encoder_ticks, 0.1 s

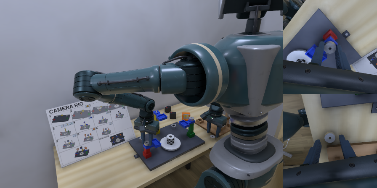R joints 69 38 -129 125 -138 63 9, 226 -152 40, 0 0 -100, 99 12 0, 44. L joints 86 56 -129 126 59 -61 -157, 299 242 104, 0 3 -100, 83 55 2, 27. Torso joints 476. Base. Camera -294 572 662, 81 -43 -40, -49 -87 -6
2832,2476,586,3469,475,2766,2147,44,3027,2688,582,3482,2724,1359,263,27,476,0,0,2048

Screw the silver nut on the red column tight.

2832,2475,586,3469,475,2766,2147,44,3008,2695,607,3479,2729,1347,380,42,476,0,0,2048
